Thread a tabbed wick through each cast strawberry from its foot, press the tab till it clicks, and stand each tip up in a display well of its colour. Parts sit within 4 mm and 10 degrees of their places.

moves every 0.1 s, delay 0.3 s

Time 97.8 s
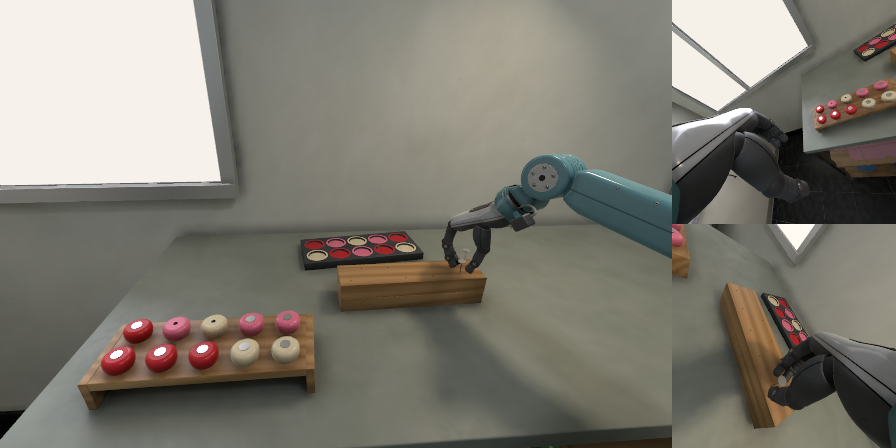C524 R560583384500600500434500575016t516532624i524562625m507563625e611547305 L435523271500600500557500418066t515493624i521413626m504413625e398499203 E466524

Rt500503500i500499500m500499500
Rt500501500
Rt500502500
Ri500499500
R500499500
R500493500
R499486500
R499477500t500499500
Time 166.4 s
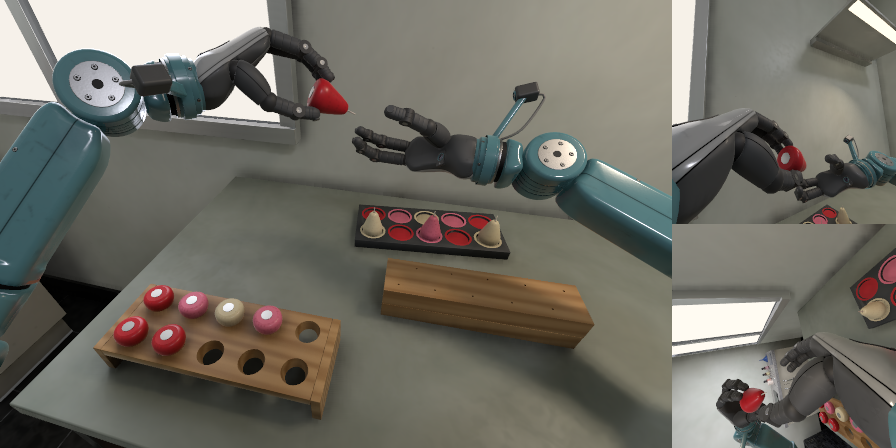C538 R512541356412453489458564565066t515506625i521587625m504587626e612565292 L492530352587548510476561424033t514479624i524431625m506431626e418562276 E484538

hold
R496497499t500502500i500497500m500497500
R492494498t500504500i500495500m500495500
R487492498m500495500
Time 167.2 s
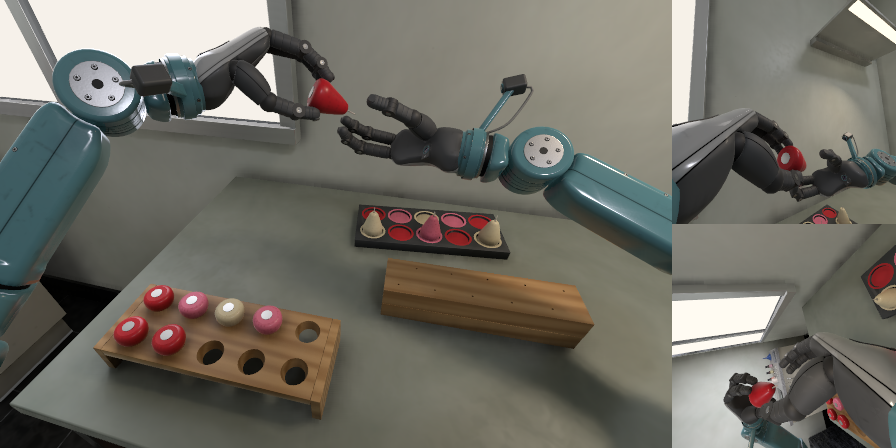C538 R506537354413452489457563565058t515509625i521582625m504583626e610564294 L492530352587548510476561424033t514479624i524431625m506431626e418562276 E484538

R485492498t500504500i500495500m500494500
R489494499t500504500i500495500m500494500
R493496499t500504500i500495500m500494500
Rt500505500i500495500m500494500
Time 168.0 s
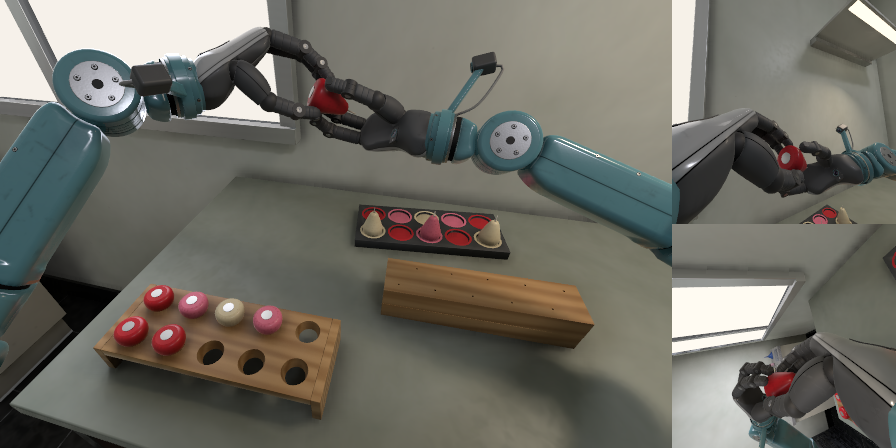C538 R496531353413452490457563565037t515518625i521570625m504570626e605558301 L492530352587548510476561424033t516479624i524431625m506431626e418562276 E484538

Rt501513497i500493498m500494498 L499499500t500496499i500502499m500502499
R501500500 L497498500t500501500i500499500m500499500
R509505501t500513497i500492498m501493498 L489494499t500501500m500499500
R519511503500500499500i500491498 L480492496t500501500i500498500m500498500
R527515505502499495500t500512498i500492498 L476501488500500504500t500504500i500495500m500494500
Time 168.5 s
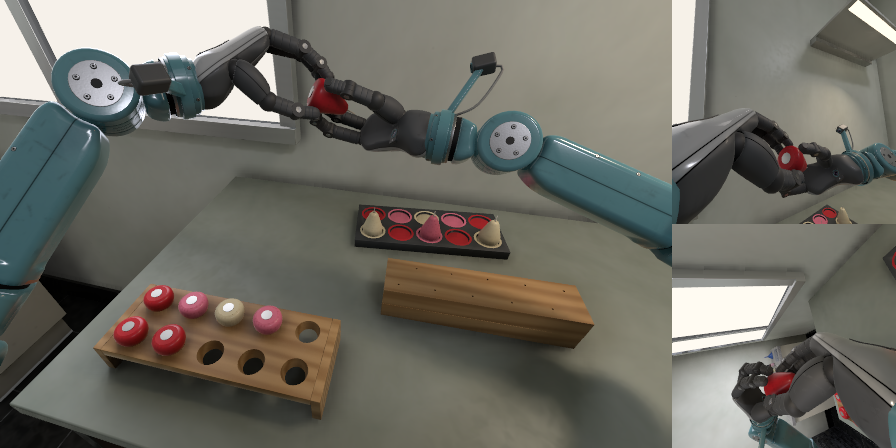C538 R496531353413452489457563565033t515520624i521568625m504569626e605558301 L492529352587548510476561424034t516480624i524431625m506431626e418562276 E484538

R530516507504498490500 L475514480499500508500i500494500m500493500
R529517509505498486500t501513498 L482525476499500513500t500502500i500495500
R527516509506498483500 L492531476498500517500
R525514509506497483500 L497530478498500519500
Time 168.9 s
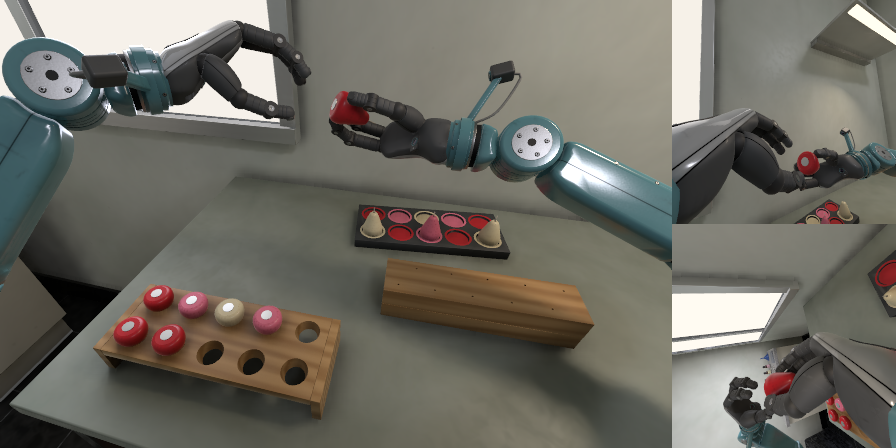C538 R504536355411457488460564566033t515520624i522567625m504568626e608561297 L484529349585551510474560424040t516482624i524427625m506427626e413562274 E484538

R522512508506497483500 L498527481498500519500e484490492
R519511508507498483500 L498524483498500518500
R518510507507498483500 L499522484497501518500
R517510506506497482500 L499522484497501519500
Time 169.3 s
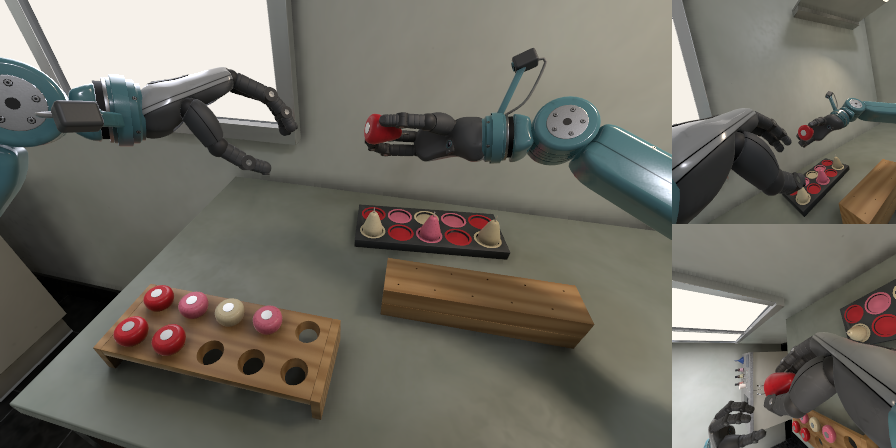C538 R515544358404481481473566570033t515520624i522567625m504568626e612558295 L479542339570571509460549422045t516484624i524423625m506423626e403563268 E484538

R516509506506497482500 L500521485498500519500
R514508506506497483500 L499522485498500519500
R514508506506498483500 L499523484498500519500
R514507506506498483500 L499525483498500518500
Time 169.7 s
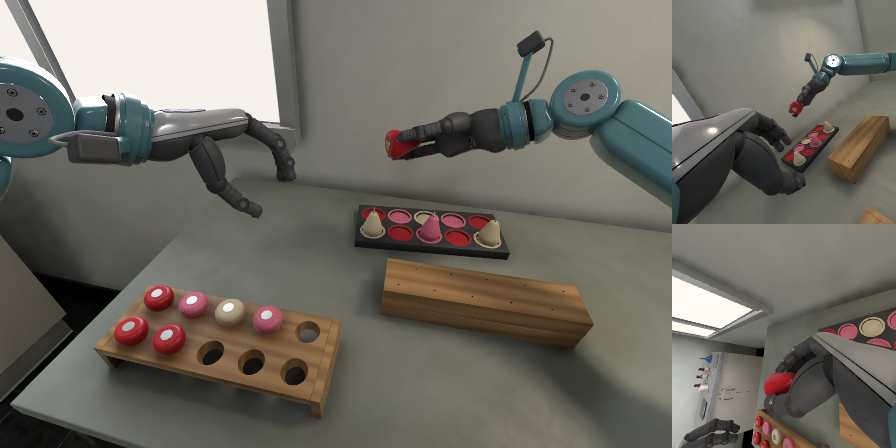C538 R523550361403509477488564576033t515520624i522567625m504568626e612554295 L478553331548588506449533421045t516484624i524423625m506423626e399558266 E484538

R514507505506498483500e497488505 L499528482498500518500
R513507505506497482500 L499534481498500518500
R513507505507497482500 L499536482498500516500
R512507505507498483500 L499532487499500511500
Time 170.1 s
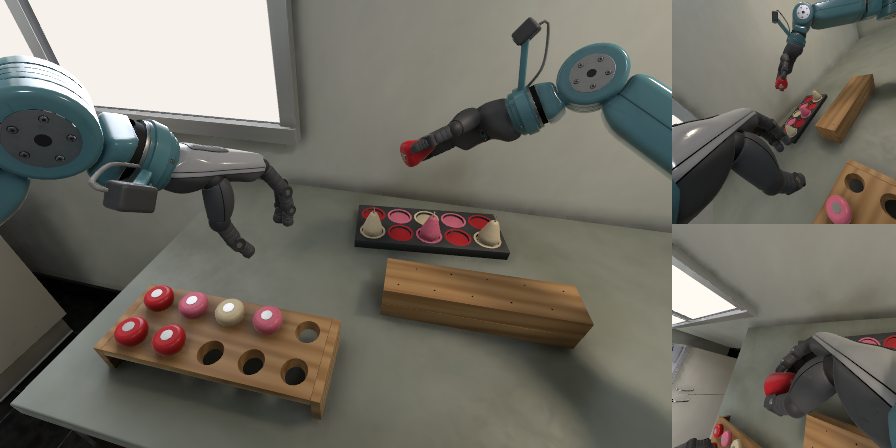C538 R530554364409535476500558582033t515520624i522567625m504568626e611551297 L477564324522598503442515420045t516484624i524423625m506423626e398554267 E484538

R511507504506498483500 L499524493499500507500
R511508504506497483500 L500513497
R512508505506497483500
R513508505506497483500t502513498i499494499 L500501500
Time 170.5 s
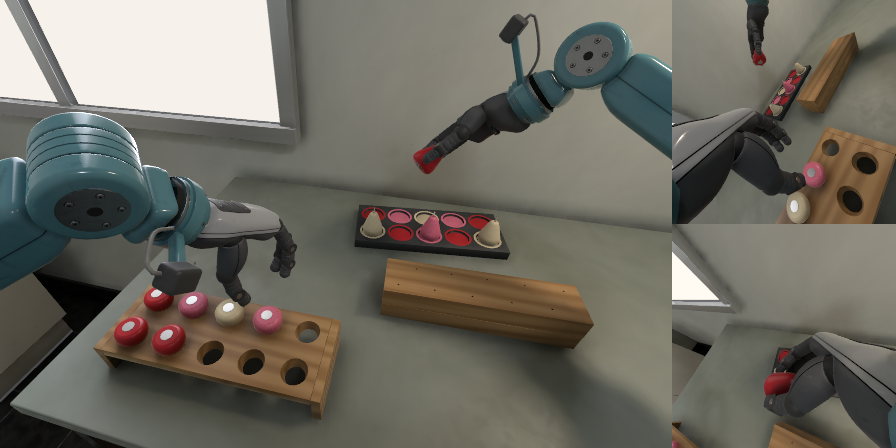C538 R536558366423559477511548587033t515520624i522567625m504568626e609547299 L476578318502600501440502420045t516484624i524423625m506423626e399555267 E484538

R513509504506497483500
R513510505507498482500
R514511505507498482500
R515511505506497483500
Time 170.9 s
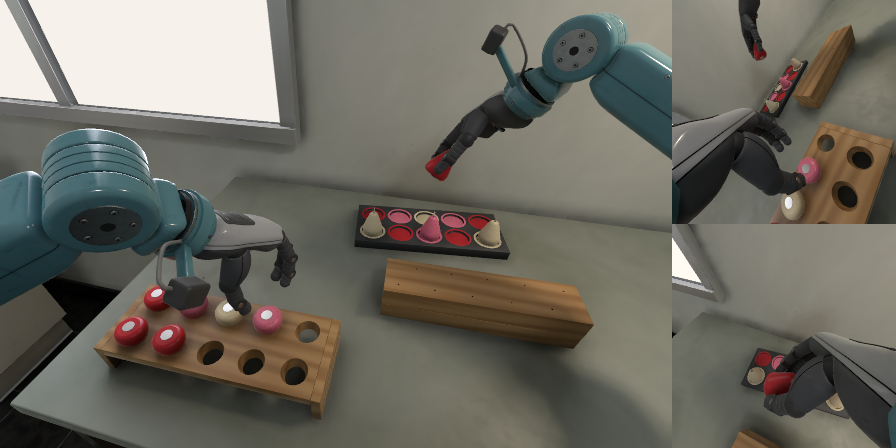C538 R542563368441579481518536592033t516520624i521567625m504568626e607545301 L476581317500600500440500420045t516484624i524423625m506423626e399556267 E484538

R516512505506497483500
R516515506506498483500
R517518507506498483500
R518522506506497483500
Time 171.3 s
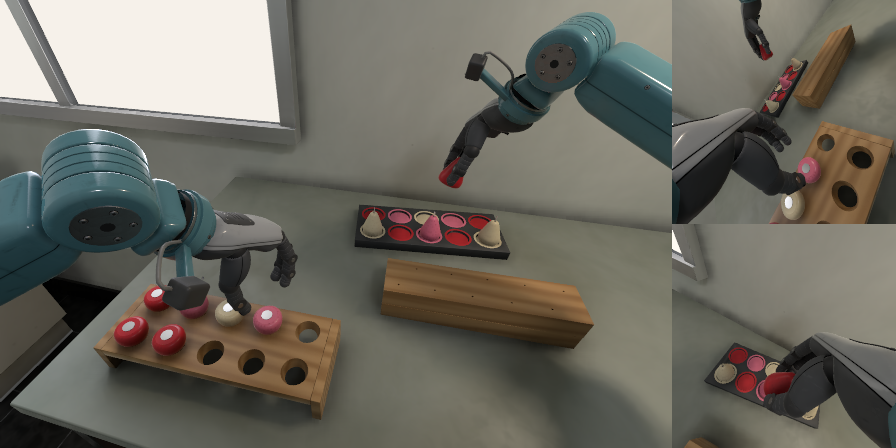C538 R549568371465593488521521595033t516520624i521568626m504568626e607544301 L476581317500600500440500420045t516484624i524423625m506423626e399556267 E484538

R517524506506497484500e504502497
R511524504505498488500 Le499496500
R506520502503499492500
R503512500 L500499500
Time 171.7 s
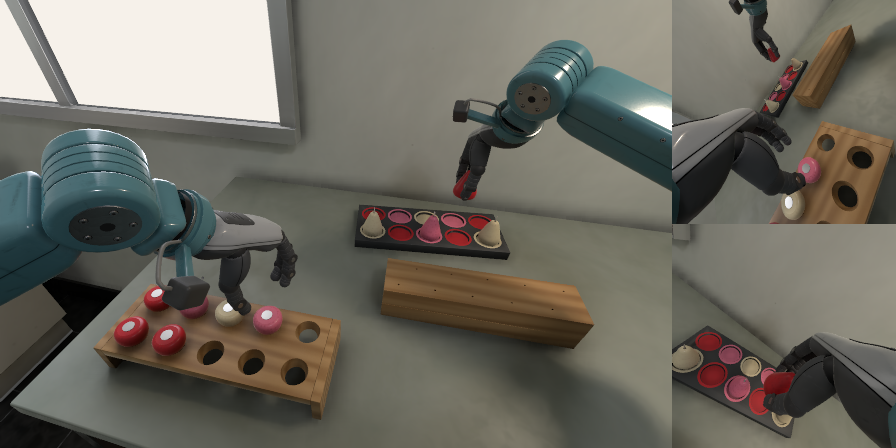C538 R558577374490599496521506598033t516520624i521568626m504568626e607545301 L476581317500600500440500420045t516484624i524423625m506423626e399556267 E484538

R501505500500500499500
hold
hold
R500508500 L500509500
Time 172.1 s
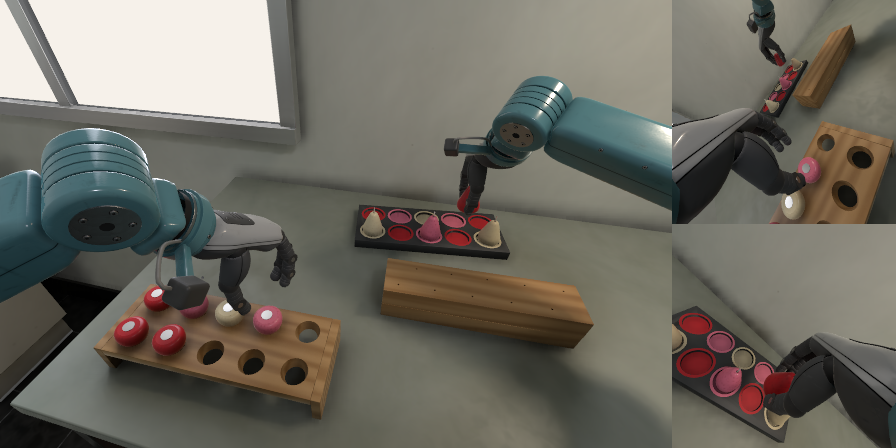C538 R561584375500600500520500598033t516520624i521568626m504568626e608546300 L476580317500600500440500420045t516484624i524423625m506423626e399555267 E484538

R500518500 L500520500
R500529500 L500527500
R499533500 L499527500
R499530500t499513498i500493498 L500521500
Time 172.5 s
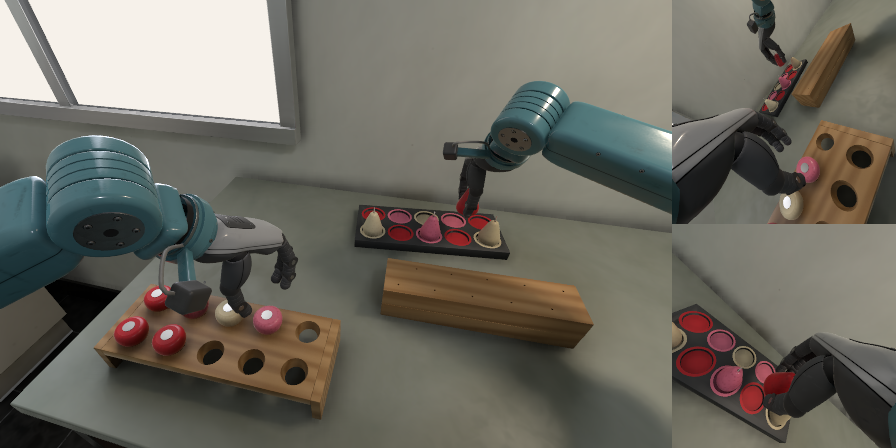C538 R561588375500600500520500598033t516520624i521568626m504568626e608548300 L476584317500600500440500420045t516484624i524423625m506423626e399557266 E484538

R500524500 L500514500
R500516500 L500507500
R500510500
R500505500
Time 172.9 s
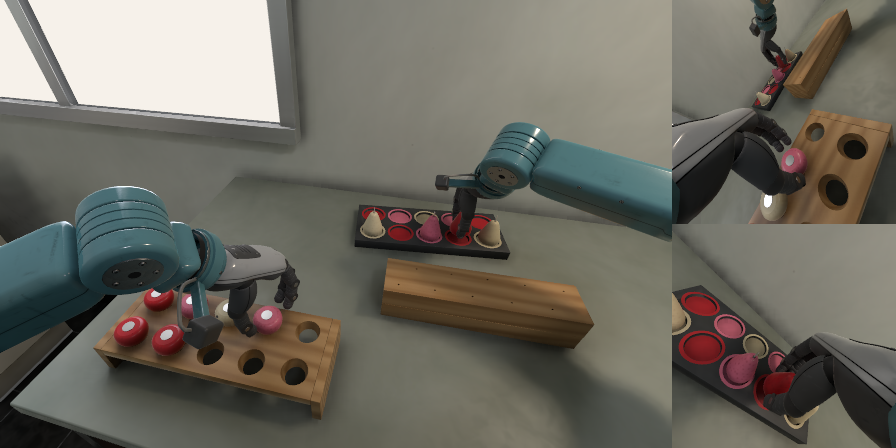C538 R560599375500600500520500598033t516520625i521567625m504568626e608551299 L476593317500600500440500420045t516484624i524423625m506423626e398562265 E484538

hold
Rt501515497i499493498
Rt502517497i499492498m500493498
Rt501513497i499494498m500495498 Lt500496500i500503500m500503500
R500501500t500504500i500498500m500498500 L500501501t500494500i500505500m500506500
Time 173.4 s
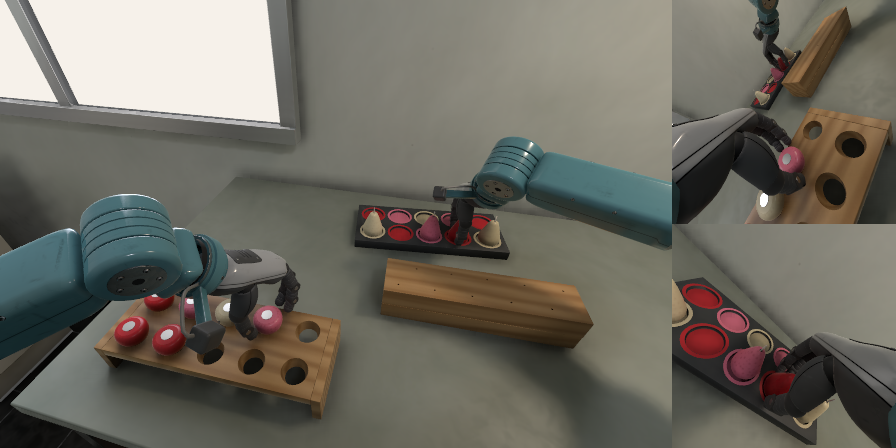C538 R560603375499600500520500598033t515519625i522567625m504568626e608553299 L476594317500600500440500420045t516484624i524423625m506423626e398563264 E484538

R500500500t500499500i500501500m500501500 L500502501t499494500i500505500
Rt500499500m500501500 L500502500500501500500t499500500i500505500m500506500
Rt500498500i500502500m500502500 Li500505500m500506500
R501498500t500498500i500502500m500503500 Li500505500m500506500
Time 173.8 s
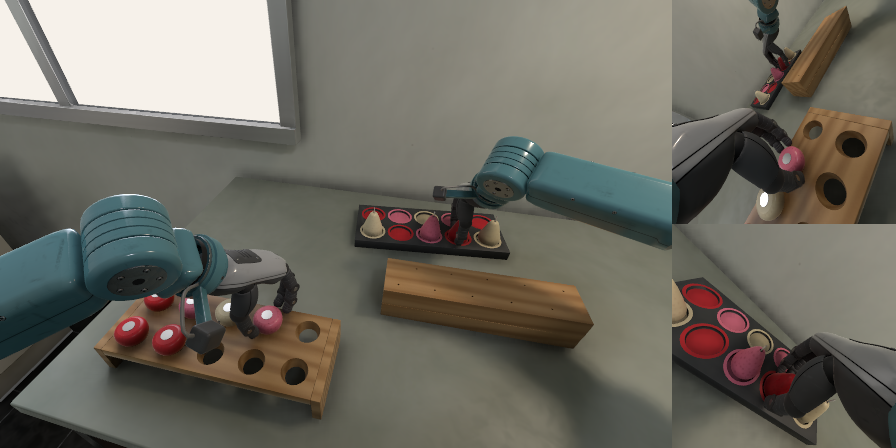C538 R560602375500600500520500598034t515519625i521567625m504568626e608553299 L475595317500600500440500420039t516481625i524427625m506427626e398563264 E484538

R501494500t500495500i500508500m500508500 Lt500499500i500501500m500501499
R500482500t500491499i500513500m500513499 Lt500492499i499502499m500503498
R499470500t500488499i500516500m500515499 Lt501485498i499504499m500505498
R500459500t500492500 L500495500t501482496i499507498m500508497
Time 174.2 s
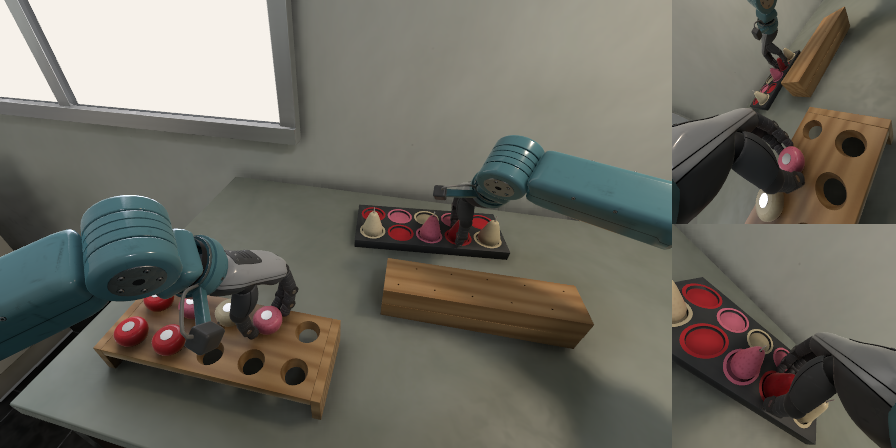C538 R561602375500600500520500598039t515516625i521570625m504571626e608553299 L476595317500600500440500420036t515482625i524431626m506432626e398563264 E484538

R500453500t500497500e498484503 L500488500
R498457499498501506500e499483502 L500476500i499509498m500510497
R496465498496502512500 L500465500
R495472497494502515500 L501456502500500497500t501484497
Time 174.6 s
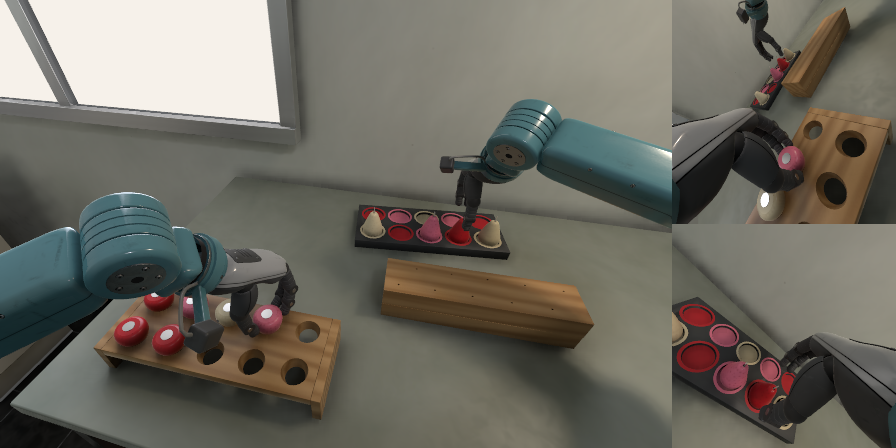C538 R561588375499600500520500598066t515505624i521586625m504586625e608549300 L476593317500600500440500420033t515479624i524431625m506431625e398563264 E484538

R491476496494502517500 L502450505501500493500
R488481495494503517500 L503452510501500488500
R488485494494503517500 L506459515501500484500
R487489495493503517500 L507467519502500482500
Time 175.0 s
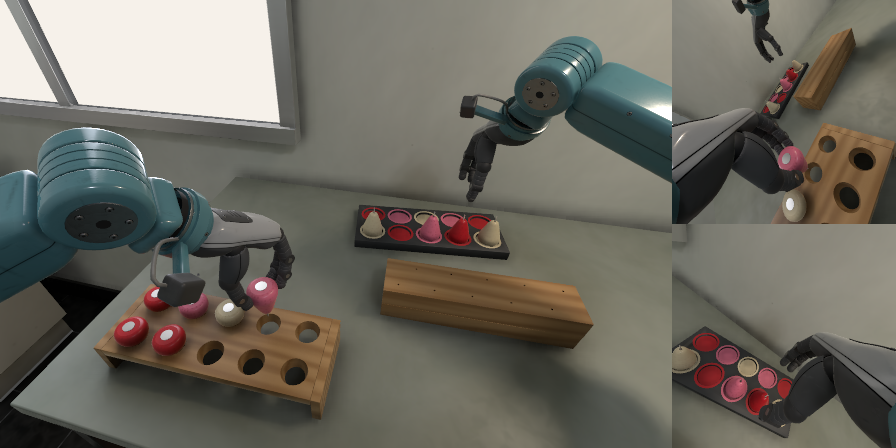C538 R558573374482598493521510597066t515506624i521587625m504587625e608544300 L476577318503600500440502420033t515480624i524432625m506432625e399556267 E484538

R488491495493503517500 L508473520502500482500
R488491495494502517500 L507478519502500482500
R489492495494502518500 L507481518502500481500
R489493495494503517500 L507481518503500481500
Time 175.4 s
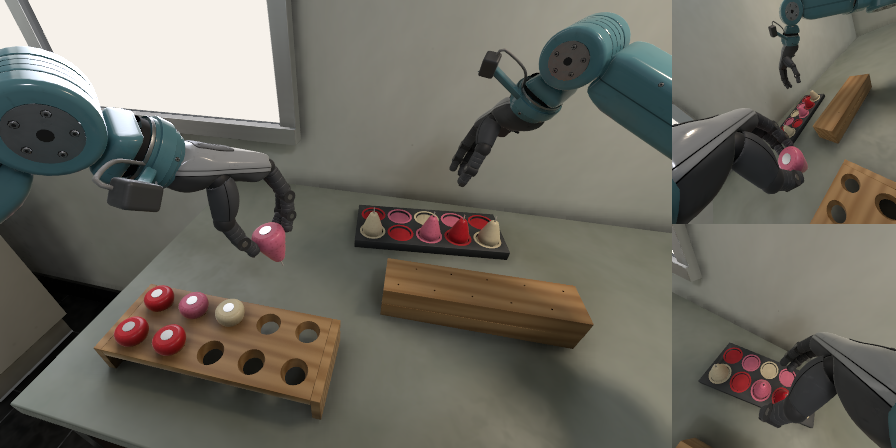C538 R551567371457589485521526594066t515506624i521587625m504587625e608544300 L479560325527596503442518420033t515480624i524432625m506432625e399553268 E484538

R489493495494503517500 L507482518502500482500e505510501
R490494495494502517500 L506482518502500482500
R490494495494502517500 L507481518502499482500
R489494495493503518500 L508480519502499481500
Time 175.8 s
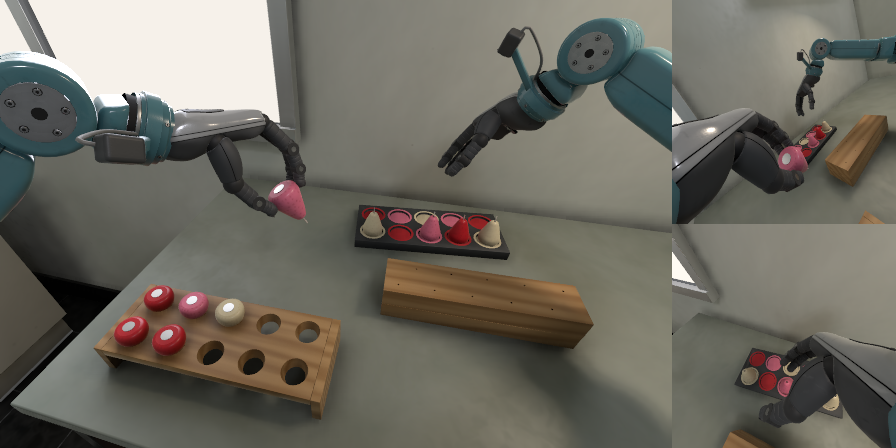C538 R545562369435574480516539591066t515506624i521587625m504587625e609545299 L483551333552585506450536422033t515480624i524432625m506432625e402558268 E484538

R489495495493503518500 L509478521502500481500
R490495495494503517500e507502493 L510476524502500482500
R490494495494502517500e507503492 L512474525502500484500
R489494495494502517500 L510478520502500488500
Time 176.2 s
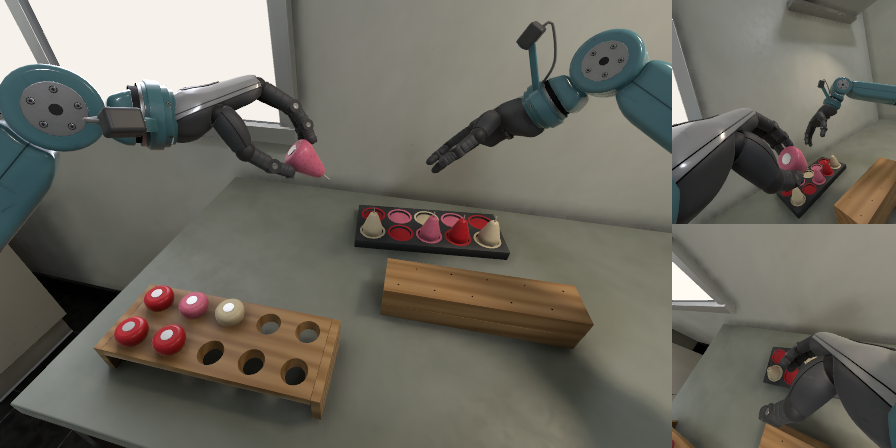C538 R540559366418552476508551585066t515506624i521587625m504587625e611548297 L487542341573568509462551423033t515480624i524432625m506432625e406562270 E484538

R489495495494503517500 L507483515501499491500
R488494494494503517500 L504491508
R488493494494503517500
R486494494494502518500
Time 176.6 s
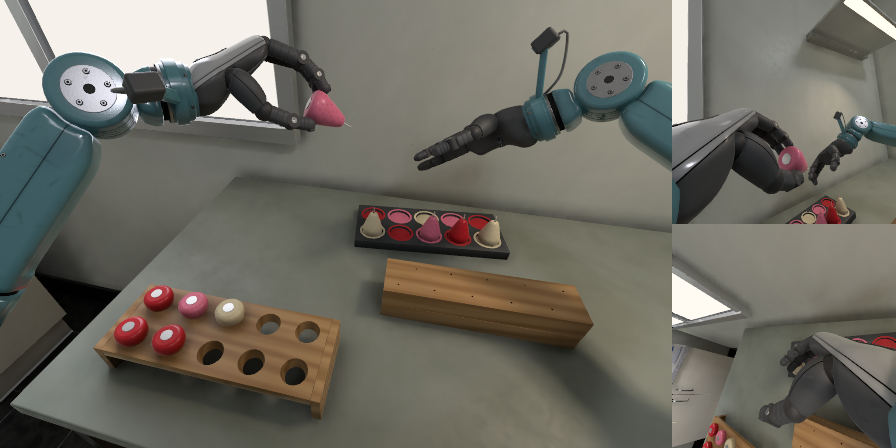C538 R535555364407527476497560580066t515506624i521587625m504587625e614550294 L492531351586550510474560424033t515480624i524432625m506432625e416563275 E484538

R486493494494502518500
R485493493494502517500
R484492492494503517500
R481491492493503517500
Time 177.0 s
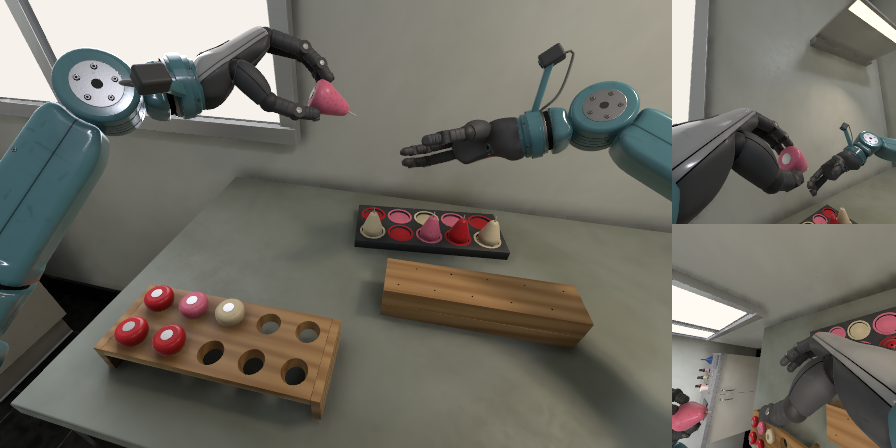C538 R529552361402500478483565574066t515506624i521587625m504587625e616553292 L492530352587548511476560424033t515480624i524432625m506432625e418562276 E484538

R480489492493503517500
R478489492494502517500
R476488493494502516500
R477489494496502512500
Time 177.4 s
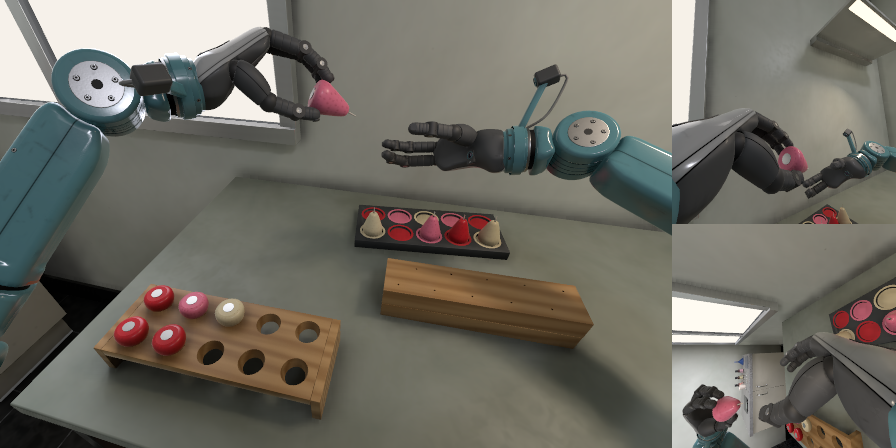C538 R522547358405473484470566569066t515506624i521587625m504587625e616557290 L492530352587548511476560424033t515480624i524432625m506432625e418562276 E484538

R480490496498501507500
R489494498499500503500
R496498499 L500500501
hold
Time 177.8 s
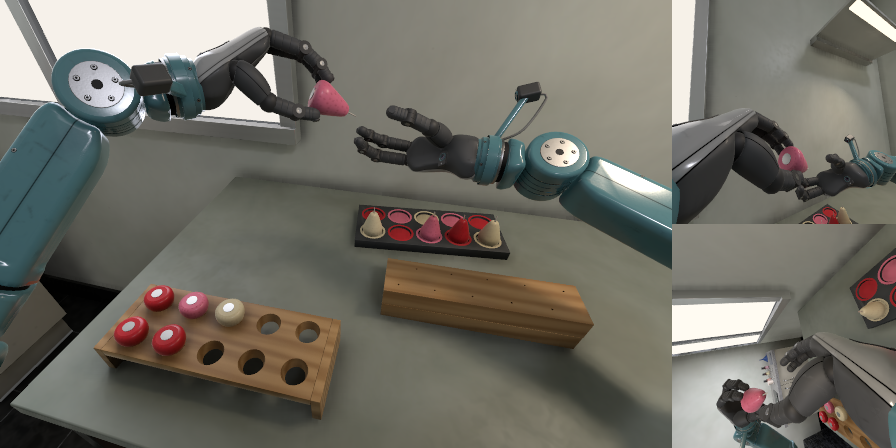C538 R512541355412454489458564565066t515506624i521587625m504587625e614562291 L492530352587548511476560424033t515480624i524432625m506432625e418562276 E484538

hold
R496498499t500504500i500497500m500497500
R492495498t500506500i500495500m500495500 Lt502482496m500508497
R487493497t500506500i500495500m500495500
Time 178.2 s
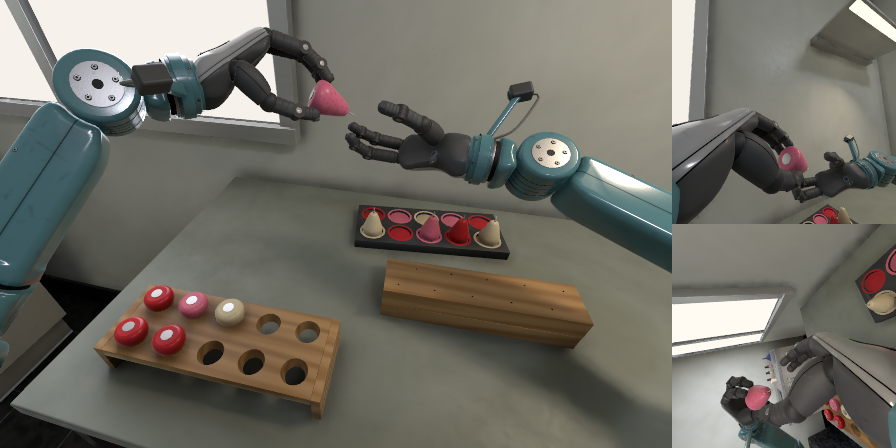C538 R510540355413452489457563564066t515506624i521587625m504587625e612562293 L492530352587548511476560424033t515480624i524432625m506432625e418562276 E484538

R484491497t500505500i500495500m500495500
R482490498t500505500i500495500m500495500e494487510
R481489498i500495500m500495500
R482490498t500504500i500495500m500495500
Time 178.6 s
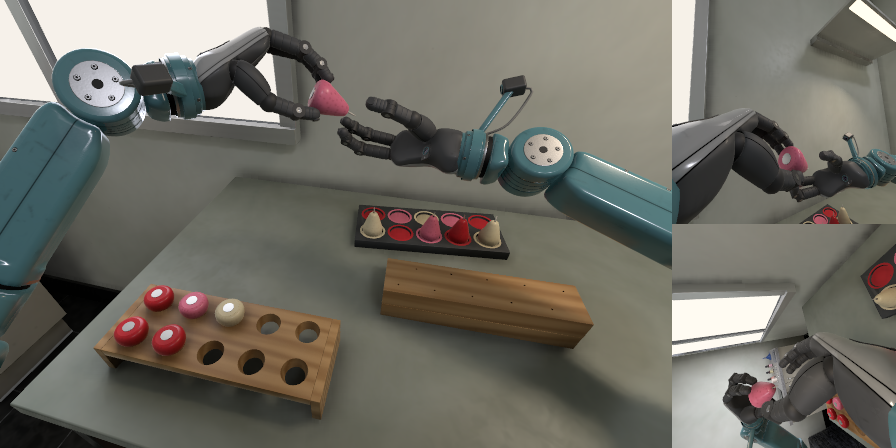C538 R506537354413452489457563565056t515512624i521582625m504583625e611561294 L492530352587548511476560424033t515480624i524432625m507432625e418562276 E484538

R485492498t500504500i500495500m500495500
R489494499t500504500i500495500m500495500
R493496499t500504500i500495500m500495500
Rt500504500i500495500m500495500
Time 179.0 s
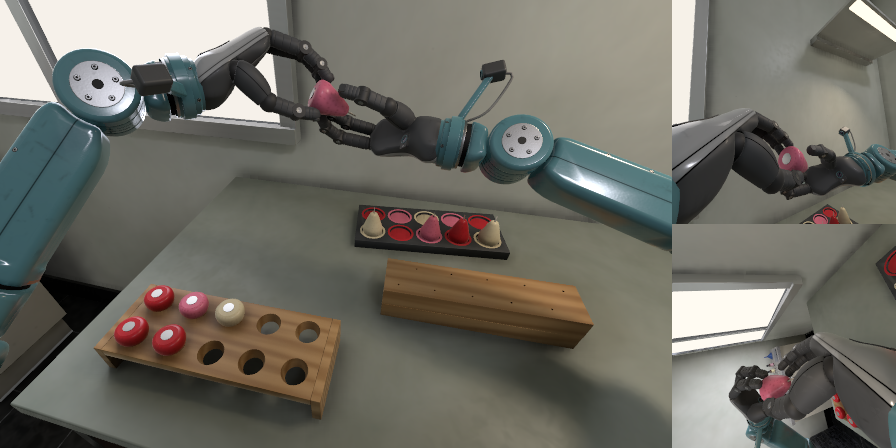C538 R499533353413452489457563565045t515516624i521576625m504577625e608556299 L492530352587548511476560424033t515480624i524432625m507432625e418562276 E484538

Rt500504500i500495500m500495500
R500500500t500499500i499500500m500498500
Rt500505499i500497499
Rt501512498i500493498m500498499 Lt501487498i499505499m499506499
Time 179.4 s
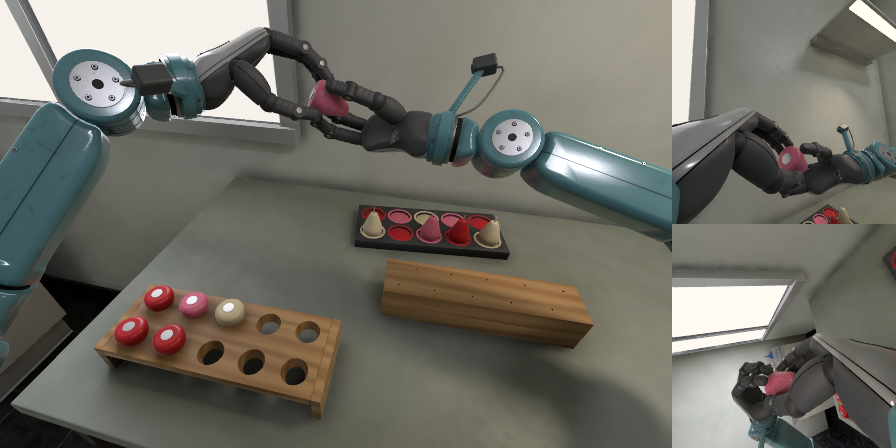C538 R496532353413452489457563564035t515520624i521570626m504571625e606553301 L492530352587548511476560424033t516480624i524432625m507432625e418562276 E484538

Rt501517497i500490498m500496499 L499500500t500496500i500502500m500502500
R501501500t501515497m500495498 L497498499t500501500i500499500m500499500
R509505502t501515497i499489498m500493498 L489494498t500501500i500499500
R519511504t501515497 L480491497t500502500i500498500m500498500
R527515507500500495500 L472500490500500504500t500504500i500494500m500493500
R531517510501500489500t501516496 L468512483499499508500i500493500m500492500
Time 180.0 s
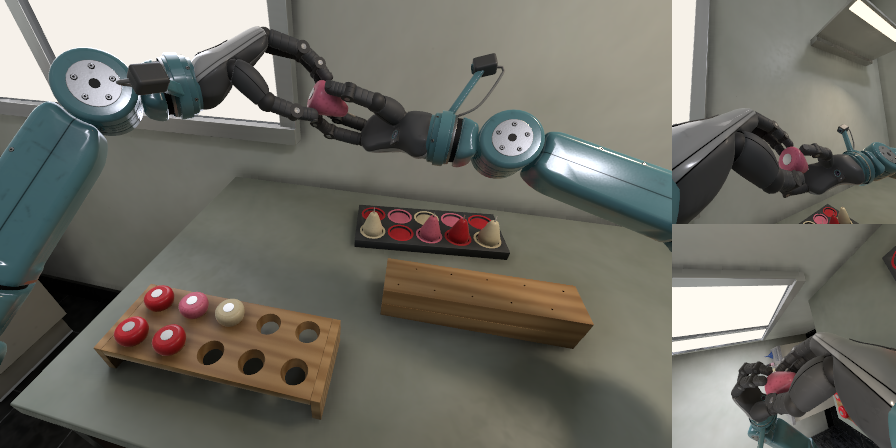C538 R496532353413452489457563565032t515522624i521569625m504570625e606553301 L491529352587548511476560424035t515481625i524431625m506431626e418562276 E484538

R530516513502500485500 L473524479497498512500t500501500
R528515514502500483500 L482531478496498516500
R525513514501501482500 L488531480496498518500
R523512513501501481500 L490528482496498519500e480490489
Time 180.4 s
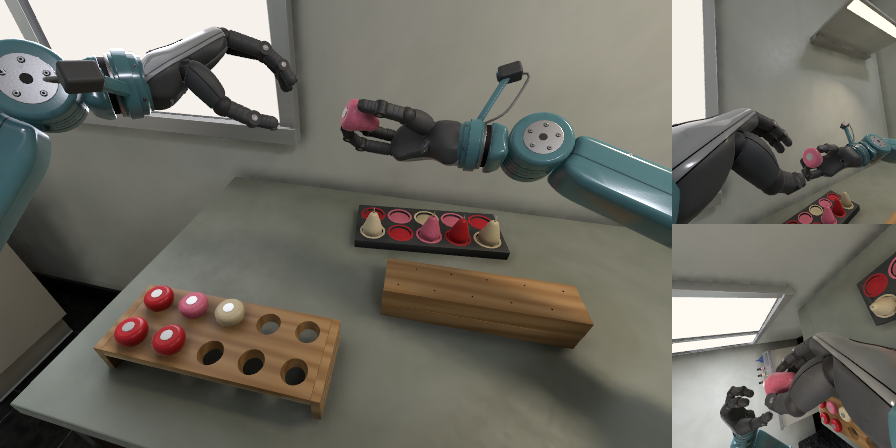C538 R508539357408462489465567565032t515522624i521569626m504570625e611556296 L479531347583555511472558423044t515484625i524425625m506424626e410562272 E484538

R520511512502500481500 L491524484497498519500
R519510512502500482500 L492522486497497519500
R517509511501500482500 L493522486496497518500
R516509510501500482500 L493522486496498518500
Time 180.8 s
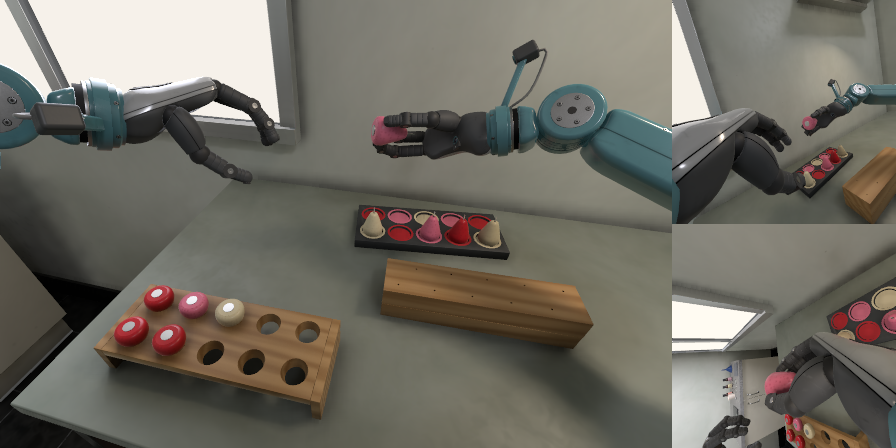C538 R518546363401489489484572567032t515522624i521569626m504570625e613551295 L473545338565576510461544419045t515484625i524424625m506423626e399562266 E484538

R515508509502501482500 L492522486496498519500
R515507509502501481500 L492523486496497519500
R514507509502500481500 L492526484497497518500
R513507508502500482500e493487507 L491530483497498518500
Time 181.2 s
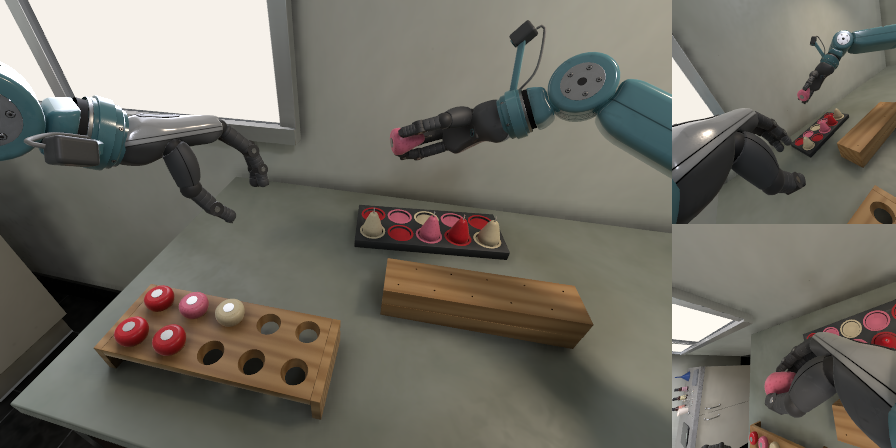C538 R526551367402516489503572569032t515522624i521569626m504570625e612547297 L469555332542591507455528415045t515484625i524424625m506423626e395557263 E484538

R513508508502500482500 L490534483496498518500
R513507508501500482500 L491536484496497516500
R512507508501500482500 L494532489498498511500
R512507509502501481500 L497524494499500506500
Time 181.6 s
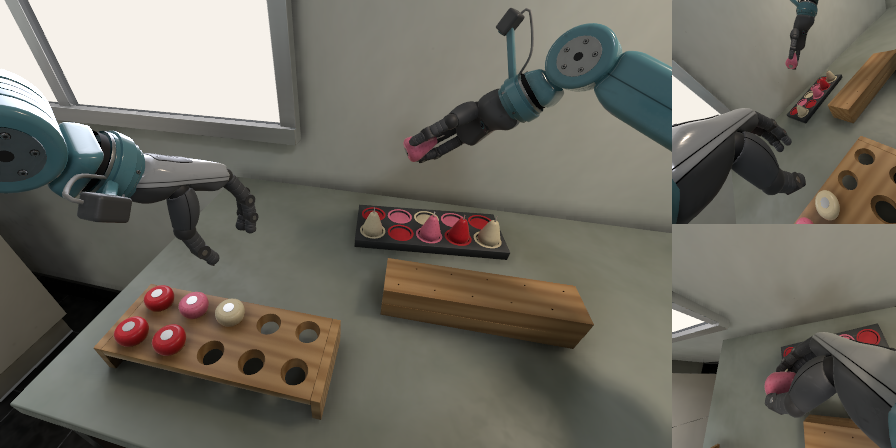C538 R532555371410542490523566571032t515522624i521569626m504570625e609542299 L464568325515599504453510412045t515484625i524424625m506423626e393554262 E484538

R512507509502501481500 L499513497499500503500
R512508508502500482500
R513509508502500482500 L500500500
R513509509502500482500
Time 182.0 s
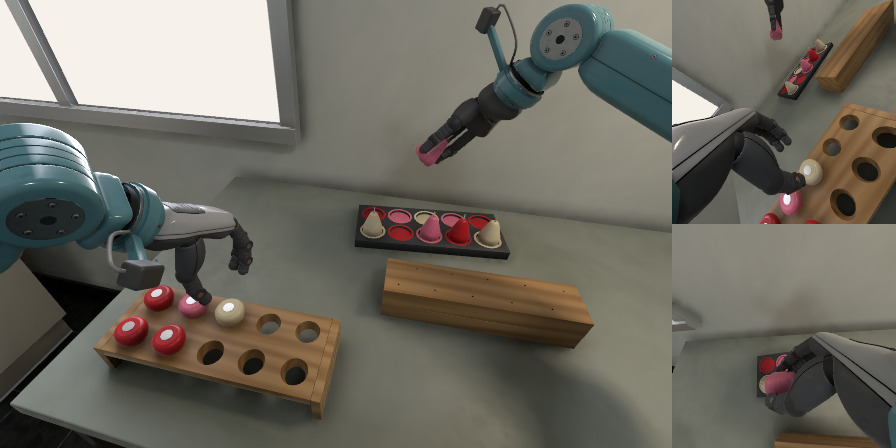C538 R538559375425566492541555573032t515522624i521569626m504570625e605539303 L462580320501600500454501411045t515484625i524424625m506423626e392556261 E484538

R514509510501501482500
R514510510501501482500
R515511510502500482500
R517513511502500481500
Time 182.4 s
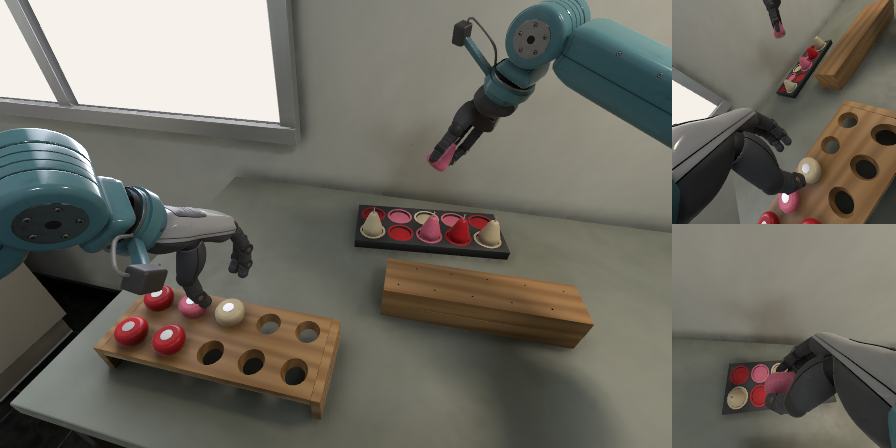C538 R545564379445583494553540574032t515522624i521569626m504570625e600536306 L461580320500600500455500411045t515484625i524424625m506423626e392557261 E484538

R518515512502500482500
R518518512502500482500
R518522512501500482500e490501505
R517525511501500483500
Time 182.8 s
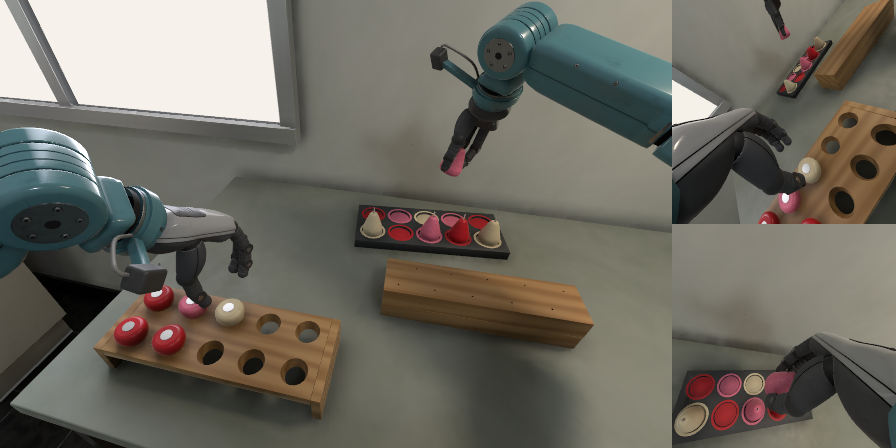C538 R553569384470595497563522575032t515522624i521569626m504570625e595535309 L461580320500600500455500411045t515484625i524424625m506423626e392557261 E484538

R512524508502500487500
R506521504501500492500
R502511502501500496500
hold
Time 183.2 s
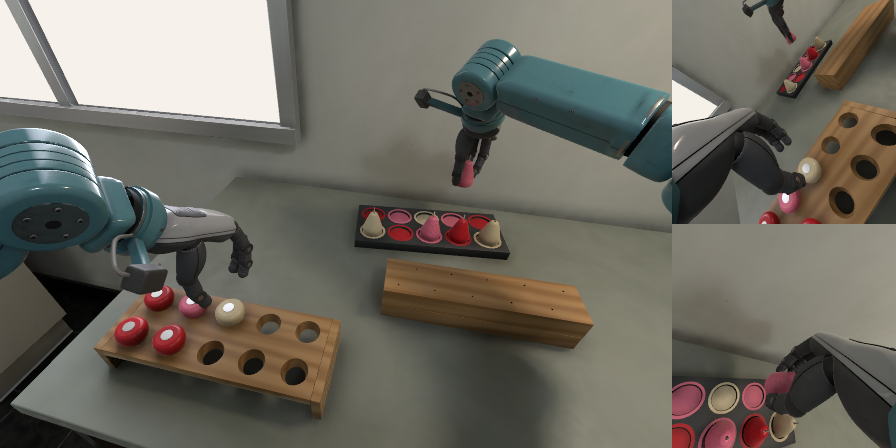C538 R561579389495600499566504575032t515522624i521569626m504570625e591536311 L461581320500600500455500411045t515484625i524424625m506423626e393557261 E484538

R500500500 L500500500
Rt500516497
R500502500 L500502500
R499509499 L500510500
R499518499 L500519500
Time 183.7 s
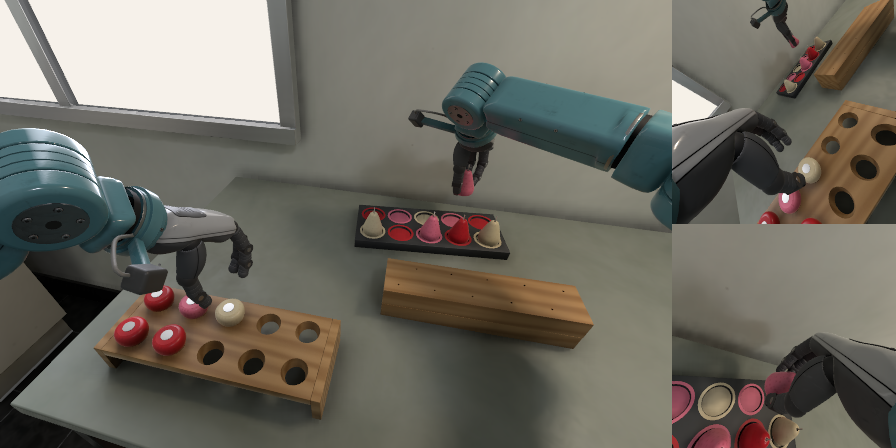C538 R563584390500600500566500575032t515522624i521569626m504570625e590538312 L461581320500600500455500411045t515484625i524424625m506423626e392557261 E484538

R499528499 L500525500e497510495
R499533499 L500527500
R499530500 L500521500
R499524500e498506501 L500514500
